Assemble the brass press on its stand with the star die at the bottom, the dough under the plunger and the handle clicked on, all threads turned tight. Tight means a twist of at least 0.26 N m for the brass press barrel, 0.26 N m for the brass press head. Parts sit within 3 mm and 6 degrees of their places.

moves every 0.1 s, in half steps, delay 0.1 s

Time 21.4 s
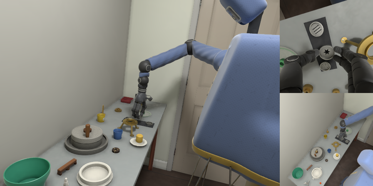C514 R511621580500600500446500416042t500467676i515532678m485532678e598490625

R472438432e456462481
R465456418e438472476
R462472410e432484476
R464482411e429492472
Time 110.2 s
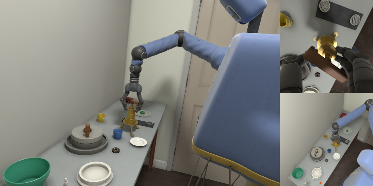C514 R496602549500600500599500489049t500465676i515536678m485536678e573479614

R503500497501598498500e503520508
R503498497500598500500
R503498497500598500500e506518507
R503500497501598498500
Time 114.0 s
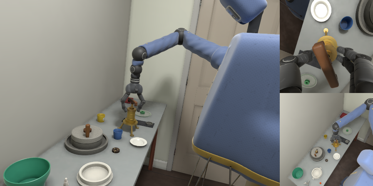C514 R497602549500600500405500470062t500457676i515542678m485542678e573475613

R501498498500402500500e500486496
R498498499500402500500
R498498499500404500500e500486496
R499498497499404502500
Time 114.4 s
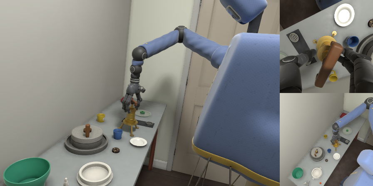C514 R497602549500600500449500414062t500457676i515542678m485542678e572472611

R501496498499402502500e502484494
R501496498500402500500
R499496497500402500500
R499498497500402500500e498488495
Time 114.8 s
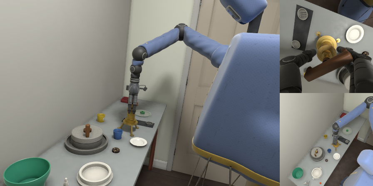C514 R497602549500600500509500400062t500457676i515542678m485542678e572468610

R499498497502404501500
R500498496501404503500e499484493
R502498496499402502500
R502496496500402500500e496484490
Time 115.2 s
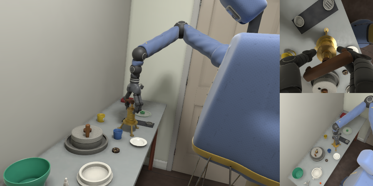C514 R497602549500600500579500438062t500457676i515542678m485542678e571464608

R500498496500402500500
R500498496500402500500e496484490
R499496497500404500500
R502496496500408500500
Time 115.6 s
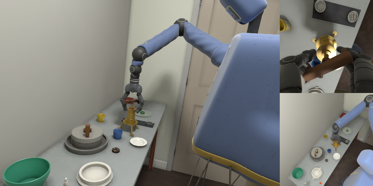C514 R497602549500600500600500506062t500457676i515542678m485542678e570460605

R502498496499422502500e505522513
R502498496499442502500
R501498498500470500500
hold
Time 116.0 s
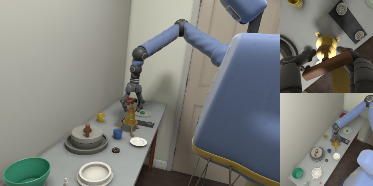C514 R497602549500600500588500547062t500457676i515542678m485542678e570461606

hold
hold
Rt500504500m500495500
hold
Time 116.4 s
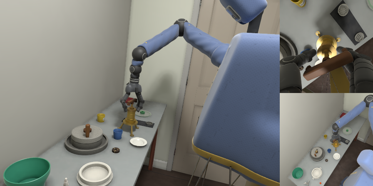C514 R497602548500600500588500547061t500458676i515542678m485541678e570461606

Rt500504500m500495500
Rt500504500m500495500
Rt500499500m500495500
Rt500501500m500499500
Rt500513497i500490498m500490498
Rt500526493i500480496m500482495
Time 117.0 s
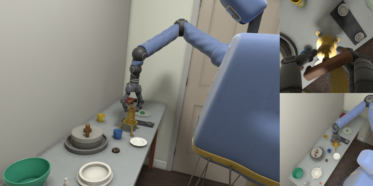C514 R497602548500600500588500547056t500460676i515541678m485536678e570461606

R501498498500506500500t500533489i500476494m500475493
R503498499500528500500i500480495
R503498499500554500500t500532489i500478495m500473493
R503496499500576500500
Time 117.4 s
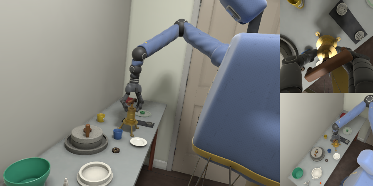C514 R496602548500600499594500535049t500463676i515536677m485535678e571463607

R503498499501590498500e504522512
R503498499503596499500i500479495m500474492
R503498499503598499500
R503498499500598500500e508522512
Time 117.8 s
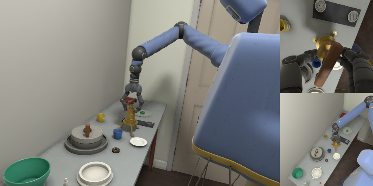C514 R496602549500600500598500479049t500463676i515535677m485534678e571466609

R504498500500598500500
R505498498500598500500
R505498498501598498500e504520510
R505498498501598498500
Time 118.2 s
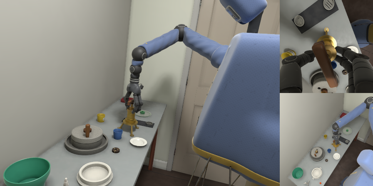C514 R496602549500600500560500420049t500463676i515535677m485534678e572471611

R505498498501598498500e503518508
R505498498500598500500
R506498496500598500500
R506498496501598498500e501518507
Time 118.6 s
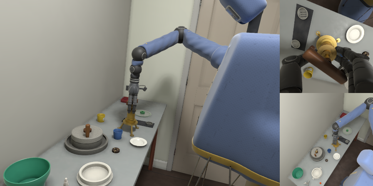C514 R497602549500600500492500400049t500463676i515535677m485535678e573474613

R504498495501598498500
R504498495501598498500e500516504
R504498495500596500500
R504498495501596498500
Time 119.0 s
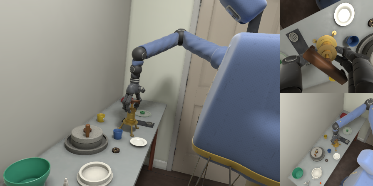C514 R497603549500600500422500437049t500464676i515536677m485535678e574478614

R504498495501588498500e500516504
R502498494501574498500
R502498494500548500500
hold
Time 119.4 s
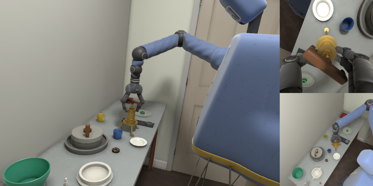C514 R497603549500600500400500491049t500464676i515536678m485535678e574481615

hold
R502496494501500498500t500530489i500479494m500474492
Rt500515496i500490498m500487497
Rt500499500i500500501m500500501
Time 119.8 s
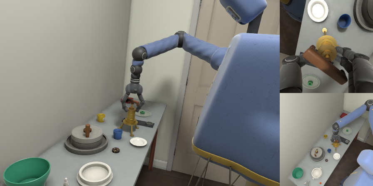C514 R497603549500600500400500496049t500464676i515536677m485535678e574481615

R502498494500496500500t500498500i500502500m500501500
R502498496500492500500t500497500i500502500m500502500
R502498496501476498500t500497500i500503500m500503500
R502498496501454498500t500497500i500503500m500503500e500492500
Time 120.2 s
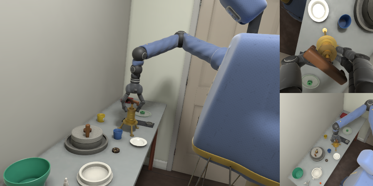C514 R497602549499600500400499493054t500461676i515538678m485538679e574481615

R501498498500430500500i500503500m500503500
R501496498500412500500i500501500e503488499
R501498498500404500500t500499500
R499498497500404500500e500486496
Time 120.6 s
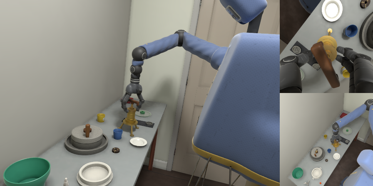C514 R497602549500600500419500441060t500459676i515541678m485541679e573478614

R499498497500404500500t500499500
R499496497500402500500e500486496
R499496497500402500500
R499496497499404502500e502486496
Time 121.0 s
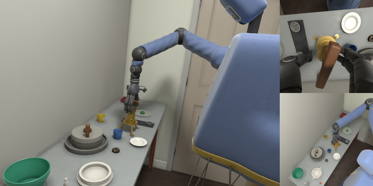C514 R497603549500600500479500402061t500458676i515541678m485541679e573474612

R501498498499404502500
R501498498500404500500
R499498497502404501500e495484491
R499496497502404501500
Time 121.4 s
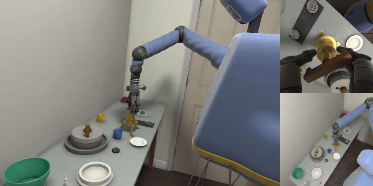C514 R497603549500600500548500412061t500458676i515541678m485541679e572471611

R500496496500402500500
R500498496500402500500e500486496
R502498496499404502500
R502496496500404500500e500484494
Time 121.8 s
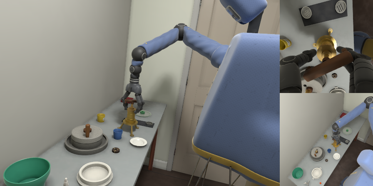C514 R497603549500600500590500457061t500458676i515541678m485541679e571468609

R502496496500402500500
R500498496500410500500e497484492
R500498496500426500500
R500498496500448500500
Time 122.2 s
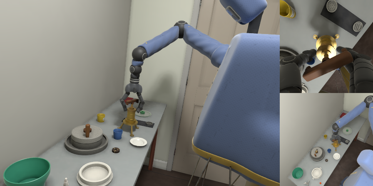C514 R497603549500600500597500526061t500458676i515541678m485541679e571464607

R501498498500474500500i500501500
hold
hold
hold
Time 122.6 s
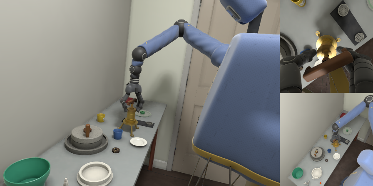C514 R497603548500600500588500548061t500458676i515542678m485541679e570463606

Rt500504500i500495500m500494499
hold
Rt500504500
Rt500499500i500502500m500495500
Rt500500501i500499500m500500501
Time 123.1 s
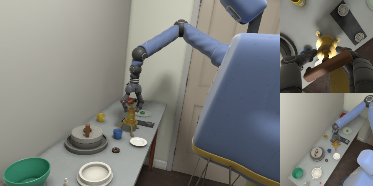C514 R497603548500600500588500548054t500460676i515538678m485537678e570463606

Rt500511498i500491499m500492499
Rt500524494i500481496m500483496
Rt500533489i500475493m500475492
R501496498500512500500t500531489
R501496498500536500500t500532489i500475493m500474493
